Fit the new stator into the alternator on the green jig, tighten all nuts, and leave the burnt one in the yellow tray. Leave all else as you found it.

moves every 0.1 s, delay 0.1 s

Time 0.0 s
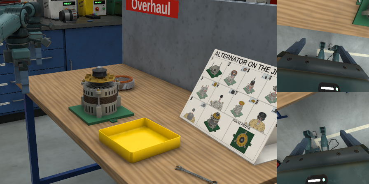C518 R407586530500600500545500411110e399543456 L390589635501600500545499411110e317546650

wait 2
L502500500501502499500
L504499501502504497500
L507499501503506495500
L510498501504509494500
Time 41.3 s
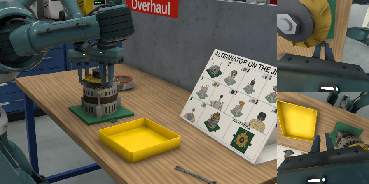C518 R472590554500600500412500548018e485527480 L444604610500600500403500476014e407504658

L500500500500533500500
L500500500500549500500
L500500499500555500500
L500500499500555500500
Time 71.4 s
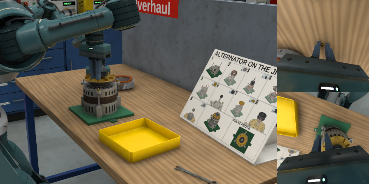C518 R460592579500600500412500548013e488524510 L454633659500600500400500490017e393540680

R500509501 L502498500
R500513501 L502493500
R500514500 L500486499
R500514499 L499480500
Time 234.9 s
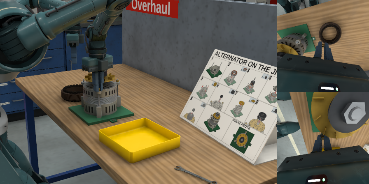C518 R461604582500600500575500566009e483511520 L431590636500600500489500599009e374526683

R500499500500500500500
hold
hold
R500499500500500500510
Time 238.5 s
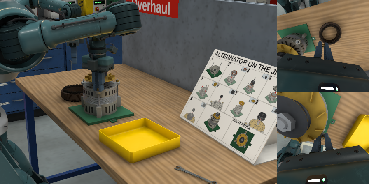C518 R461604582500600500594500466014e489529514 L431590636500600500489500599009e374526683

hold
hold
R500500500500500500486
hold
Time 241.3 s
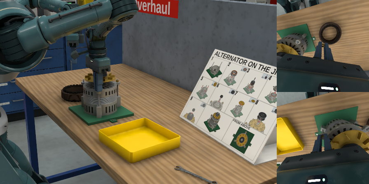C518 R461604582500600500462500593009e486517517 L431590635500600500489500599009e374526683

R500499501499555500500
R500499501500555500500
R500499501500555500500
R500499501500555500500e494489504
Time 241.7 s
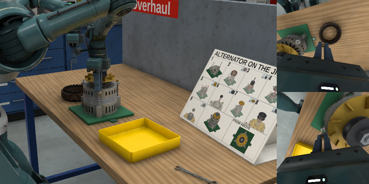C518 R461604582500600500540500592009e484514518 L431590636500600500489500599009e374526683

R500499501500547500500
R500499500500527500500
hold
hold
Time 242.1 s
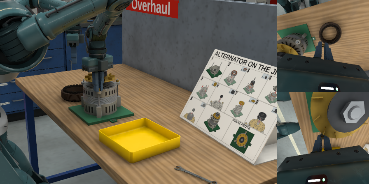C518 R462604582500600500575500566009e483511519 L431590636500600500489500599009e374526683

hold
hold
hold
hold
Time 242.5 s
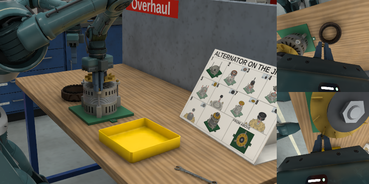C518 R462604582500600500575500566009e483511519 L431590636500600500489500599009e374526683

hold
hold
R500498500500500500510
R500498500500500500505
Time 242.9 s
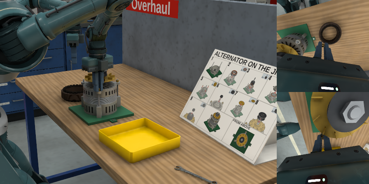C518 R462604582500600500575500566012e483511519 L431590636500600500489500599009e374526683

R500499500500499500500
R500501500500484500500
R500501500500463500500
R500500500500449500500
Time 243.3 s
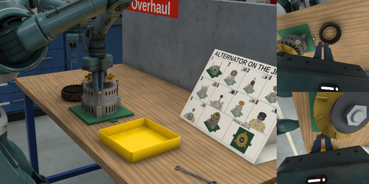C518 R462604582500600500556500583014e484513519 L431590636500600500489500599009e374526683

R500500500500445500500
R500500500500445500500e503507499
R500500500500445500500
R500500500500445500500
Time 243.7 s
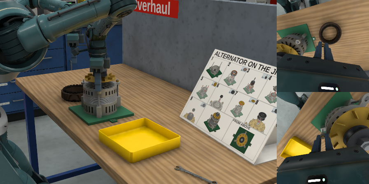C518 R462604582500600500479500598014e485516517 L431590636500600500489500599009e374526683

R500501500500445500500
R500500500500445500500
R500500500500445500500e502506498
R500500499500445500500
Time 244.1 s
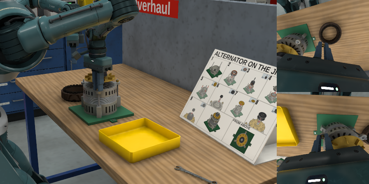C518 R462604582500600500415500553014e487520516 L431590636500600500489500599009e374526683

R500500500500445500500
R500500500500446500500e502505499
R500500500500446500500
R500500500500445501500
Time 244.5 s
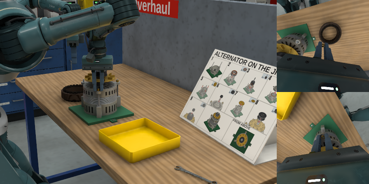C518 R461604582501600500403500476014e488522516 L431590636500600500489500599009e374526683

R500500500500445501500
R500500500500445500500e501504499
R500500500500444500500
R500500500500445500500
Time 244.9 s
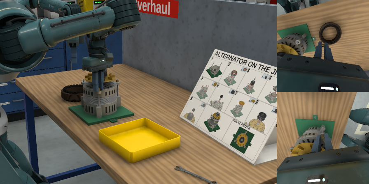C518 R461604582500600500451500413014e488525515 L431590636500600500489500599009e374526683

R500500500500446500500e501504500
R500500500500445500500
R500500500500445501500
R500500500500445501500e501504499
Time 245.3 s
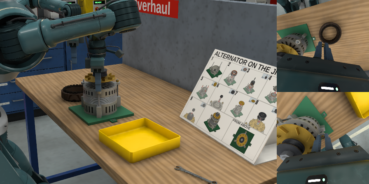C518 R461604582500600500529500404014e489527514 L431590636500600500489500599009e374526683

R500500500500445500500
R500500500500445500500
R500500500500446500500e501503498
R500500500500461500500
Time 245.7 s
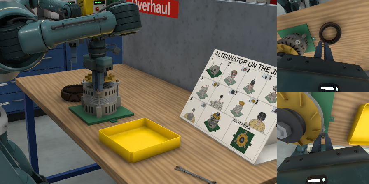C518 R461604582500600500589500454014e489529514 L431590636500600500489500599009e374526683

R500500500500482500500
hold
hold
hold
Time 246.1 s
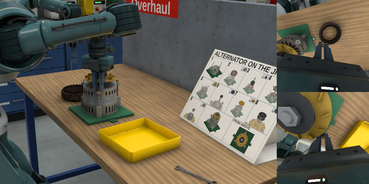C518 R461604582500600500595500468014e489529514 L431590636500600500489500599009e374526683

hold
hold
R500501500
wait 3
R500500500500500500486
hold
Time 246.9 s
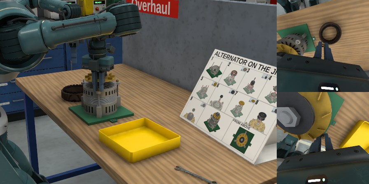C518 R461604582500600500595500468013e489529514 L431590636500600500489500599009e374526683

hold
hold
R500500500500507500500
R500500500500527500500
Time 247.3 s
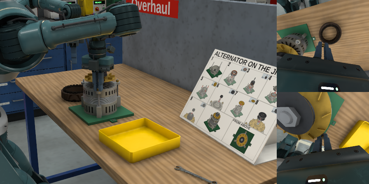C518 R461604582500600500595500467009e489529514 L431590636500600500489500599009e374526683

R500500500500545500500
R500500500500553500500e499494500
R500500500500555500500
R500500500500555500500
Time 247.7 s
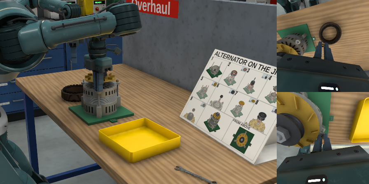C518 R462604582500600500556500417009e489528514 L431590636500600500489500599009e374526683

R500500500500555500500
R500500500500555500500e498494502
R500500500500555500500
R499500500500555500500
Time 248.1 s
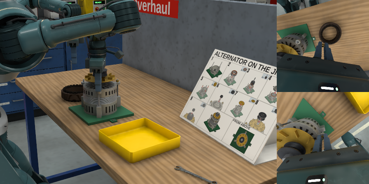C518 R462604582500600500479500402009e489526514 L431590636500600500489500599009e374526683

R499500500499555500500
R499500500499555500500e498493503
R500500500500555500500
R500500500500555500500
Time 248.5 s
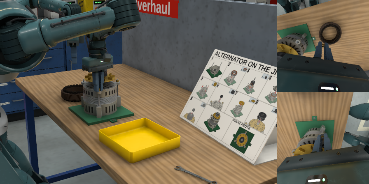C518 R462604582500600500415500448009e488524515 L431590636500600500489500599009e374526683

R500500500500555500500
R500500501500554500500e497492504
R500500501499555500500
R500500501499555500500
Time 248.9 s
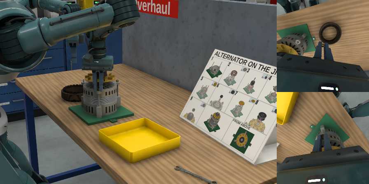C518 R461604581500600500403500525009e487521516 L431590635500600500489500599009e374526683

R500500501500555500500
R500500501500555500500
R500500500500555500500e496491504
R500500500500555500500
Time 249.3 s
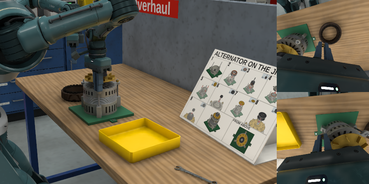C518 R461604582500600500451500587009e486518517 L431590635500600500489500599009e374526683

R500500500500555500500
R500500500500555500500
R500500500500555500500
R500500500500555500500e494488505
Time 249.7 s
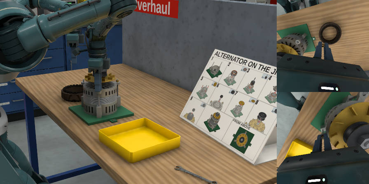C518 R461604582500600500529500596009e485515518 L431590636500600500489500599009e374526683

R500500500500549500500
R500500500500529500500
hold
hold
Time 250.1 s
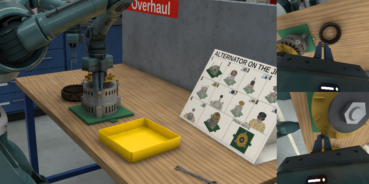C518 R461604582500600500575500566009e483512519 L431590636500600500489500599009e374526683

R500500500500500500510
R500500500500500500505
R500500500500499500500
R500500500500484500500
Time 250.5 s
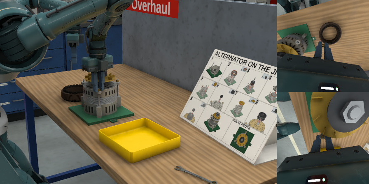C518 R461604582500600500575500566014e483512519 L431590636500600500489500599009e374526683

R500500500500462500500
R500500500500449500500
R500500500500446500500
R500500500500445500500
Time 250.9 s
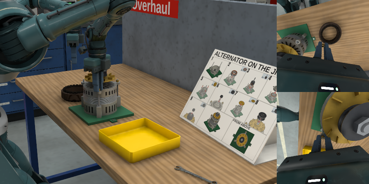C518 R461604582500600500529500596014e485516518 L431590636500600500489500599009e374526683

R500500500500445500500
R500500500500445500500e502506499
R501500500500445500500
R500500500500445500500
